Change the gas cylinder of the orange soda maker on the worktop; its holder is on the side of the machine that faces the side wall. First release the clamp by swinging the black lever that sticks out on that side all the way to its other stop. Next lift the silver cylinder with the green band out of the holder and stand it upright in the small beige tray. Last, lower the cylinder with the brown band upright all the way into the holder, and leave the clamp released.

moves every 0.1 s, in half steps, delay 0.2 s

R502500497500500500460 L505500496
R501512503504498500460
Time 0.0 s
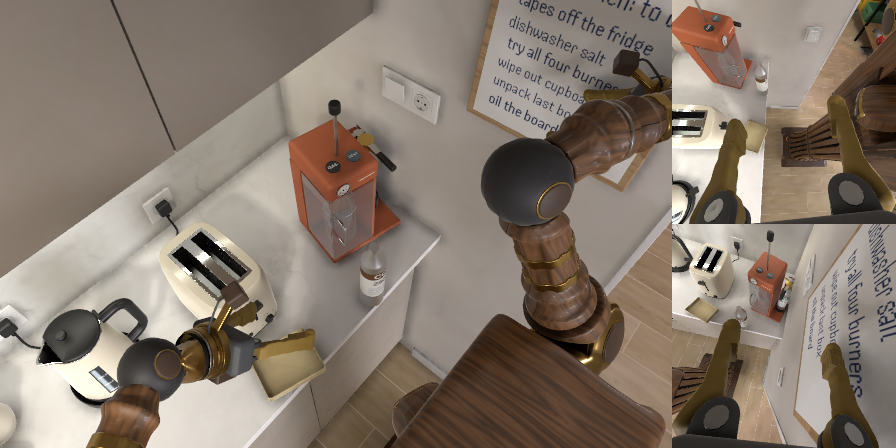C555 R589644400445567551566498575100e557607336 L479676330556564553581471449100e447633222

R494532510508494503460
R477562521514490504464
R461586532517486504500e458530540
R445602538518484502500e448538548
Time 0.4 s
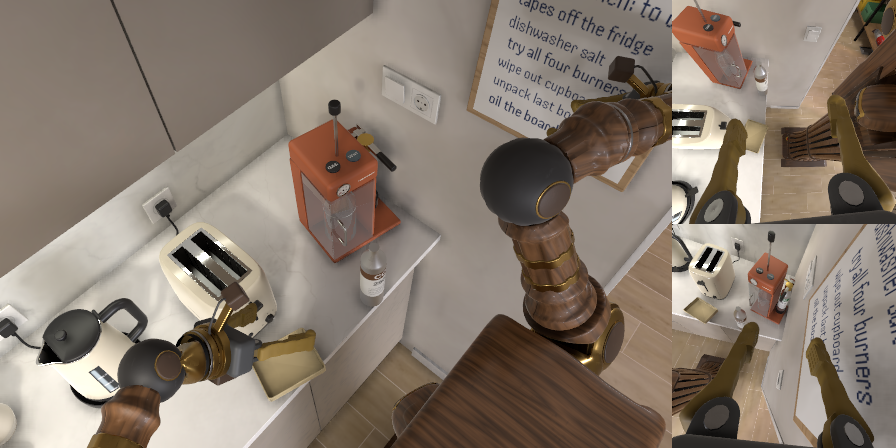C555 R588647401444565551565496576051e557607336 L479676330556564553581471449100e447633222

R433608543516484501500e440546554 L501498498
R424608544514484500500e434554555
R422606545512486500500e431562556
R418602550509488501500e432568559
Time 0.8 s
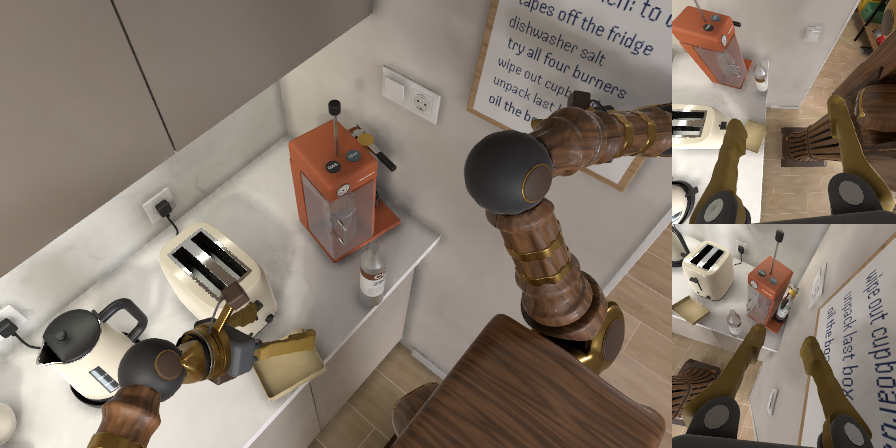C555 R578663408438559552558490581045e554610341 L479676330556564553581471449100e447633222

R418600555507490504500e434572560
R419600560505494508500e440574561
R424600563504500512500e445578560
R427602567504508517500e447580557
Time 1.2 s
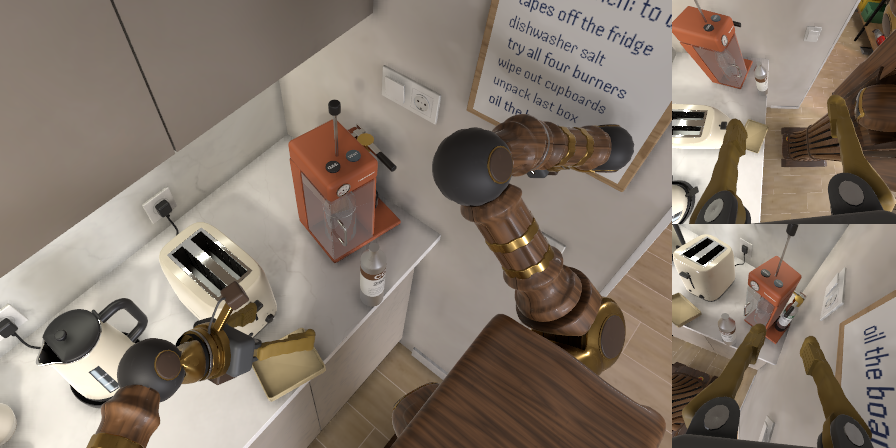C555 R562682418433555550552486584045e545620353 L479676330556564553581471449100e447633222

R432602570503516518500e449584551
R437600574500526519500e448584538
R443598575498536518500e451578526
R448590571493542515500e465550511
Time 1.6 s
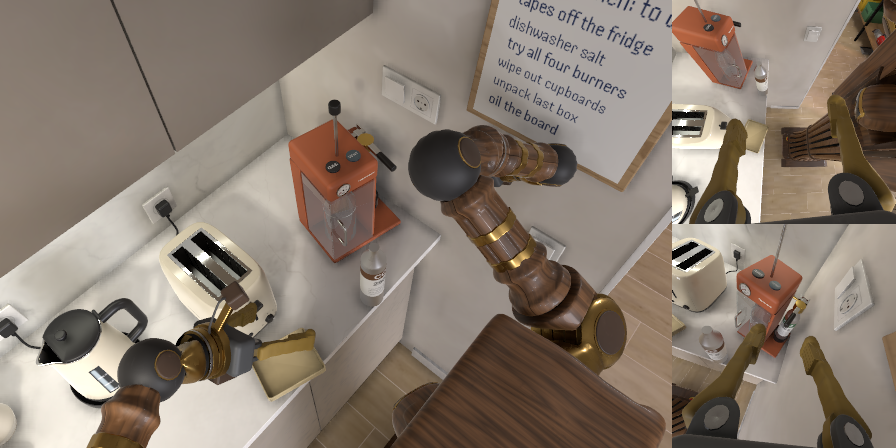C555 R552697428432549554557489582045e541628360 L479676330556564553581471449100e447633222

R449578565489546510500e481522500
R453562551488540504500e486508491
R459544538489534502500
R469526523492522502500
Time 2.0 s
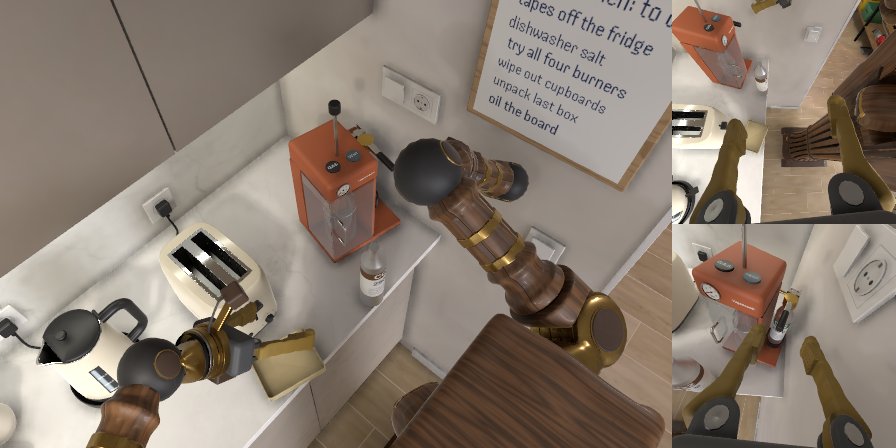C555 R543712440442547566574497567045e536635364 L479676330556564553581471449100e447633222

R481512512
hold
hold
hold
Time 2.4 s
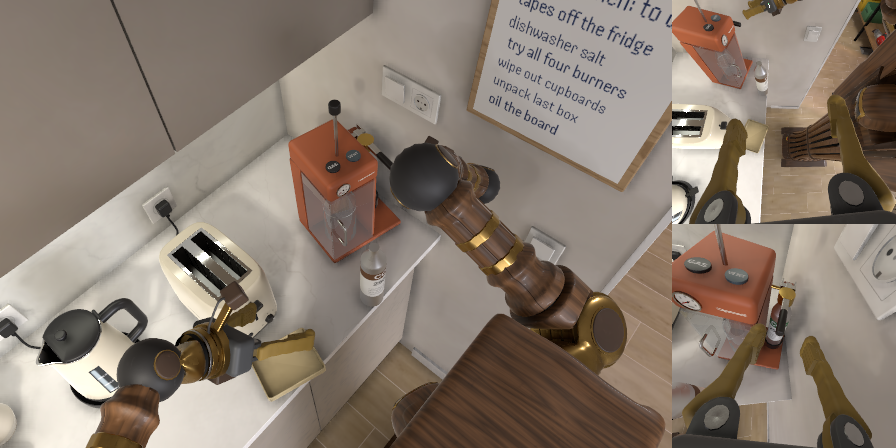C555 R537717444450550571582501558045e535635362 L478676330556564553581471449100e447633222

hold
hold
hold
R507498497
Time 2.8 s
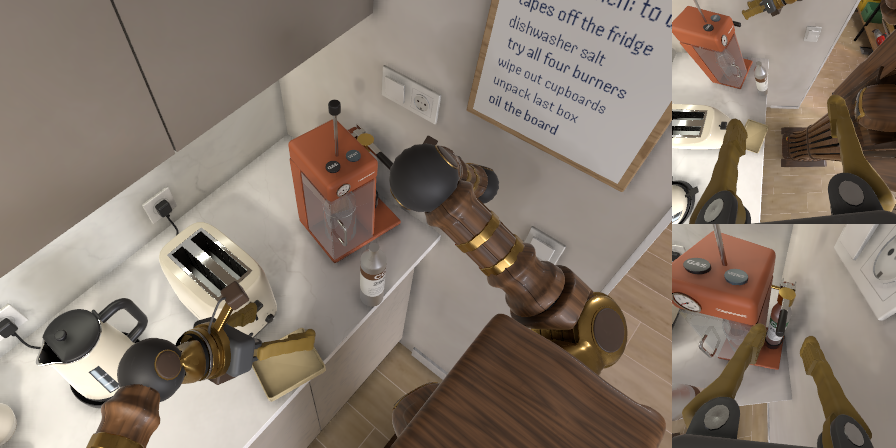C555 R537717445450550571582501557045e535635362 L479676330556564553581471449100e447633222

R508496498
hold
hold
hold
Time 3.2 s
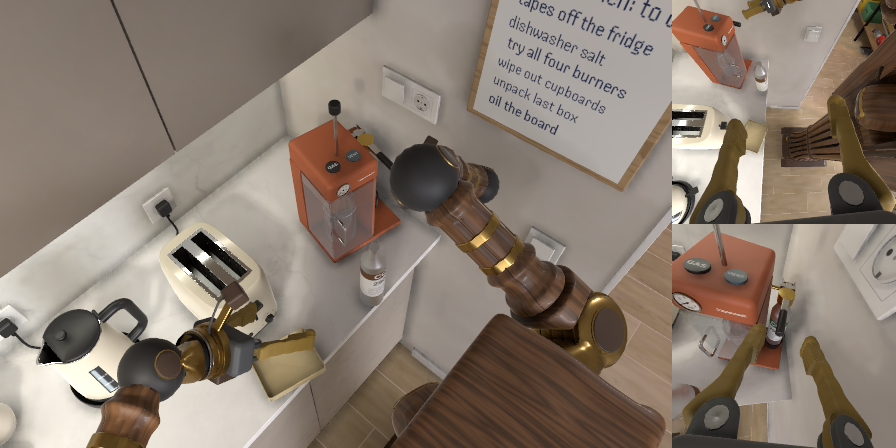C555 R538717445450550571582501557045e535635362 L479676330556564553581471449100e447633222

R495514511499500497500
R483530527
R468550546496500495500
R460560560495502497500
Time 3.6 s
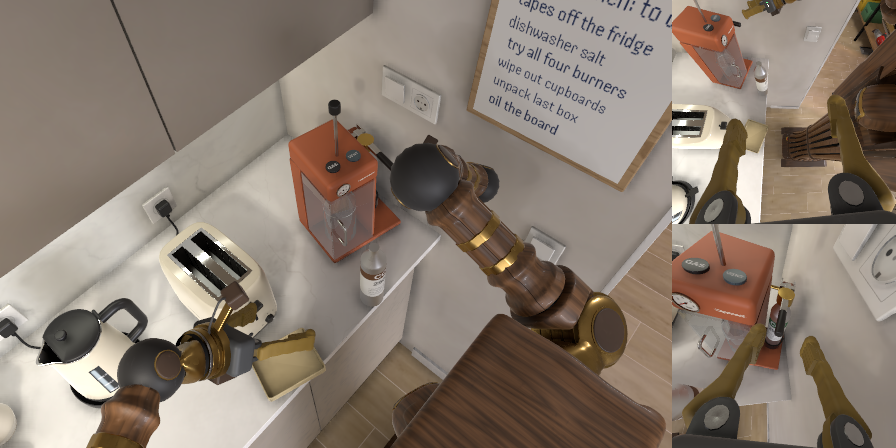C555 R537718446450550571582500558045e535636363 L479676330556564553581471449100e447633222

R457564565495502497500e487572544
R459562561495502497500e488576545
R466554550
R475540536497500498500
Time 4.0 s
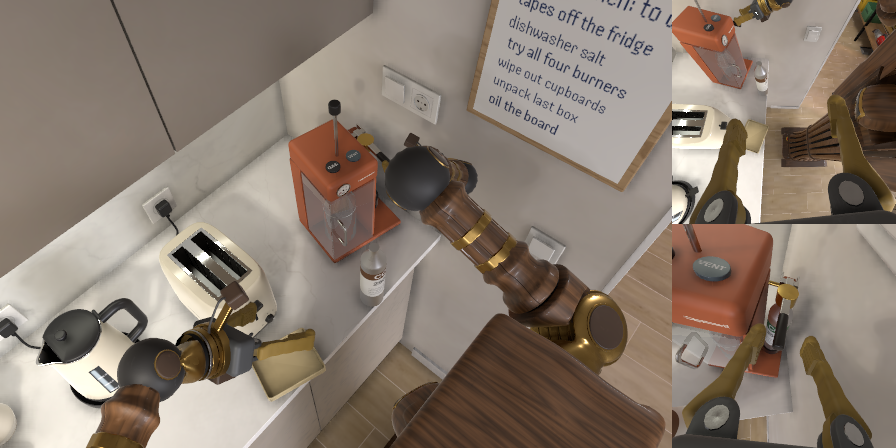C555 R530727456452553570582500557045e534642367 L479676330556564553581471449100e447633222

R487524520
R495510508
hold
R504500498500500500460
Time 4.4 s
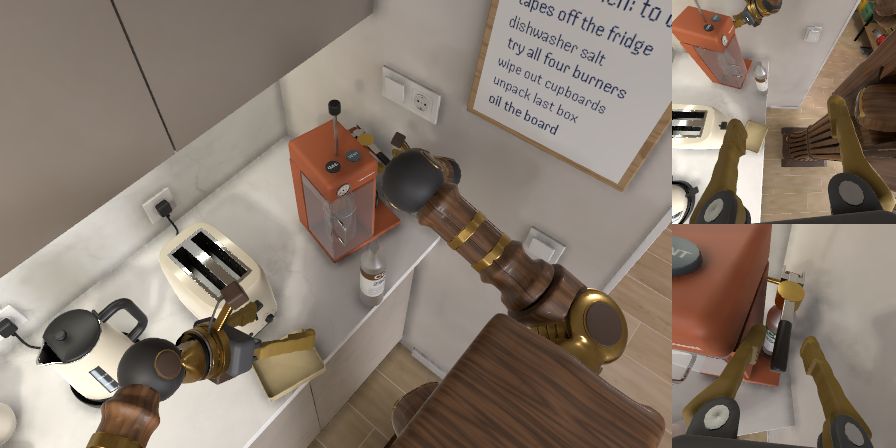C555 R526734462452555569582500557045e533649372 L479676330556564553581471449100e447633222

R504500498500500500460
R504500498500500500460
hold
hold
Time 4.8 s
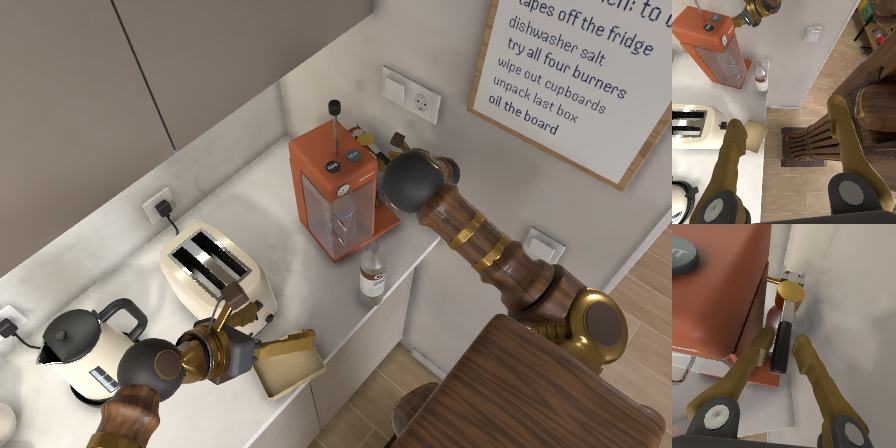C555 R525734462452555569582500557017e533650372 L478676330556564553581471449100e447633222

hold
R508494498
R506480502503502502500
R504460505507502504500
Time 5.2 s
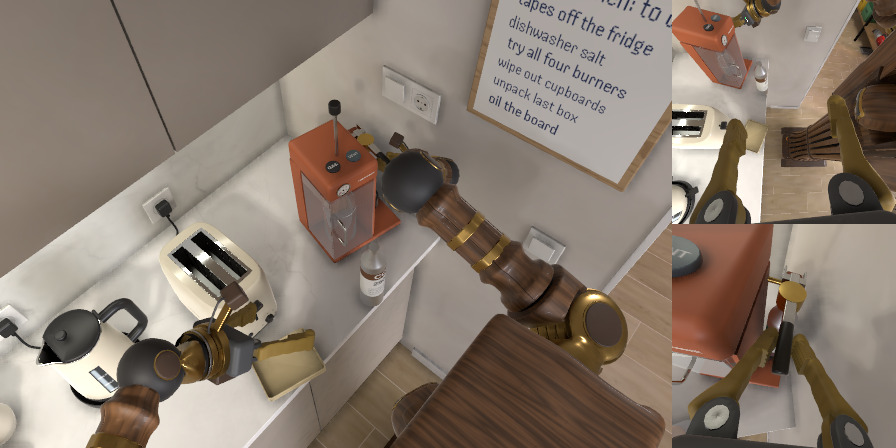C555 R525734462452555569582500557017e533650372 L478676330556564553581471449100e447633222

R496432514512502508500 L505498496
R488406526517500511500e504484493
R475392543520500513500e507486497
R464390560522500514500e507498507
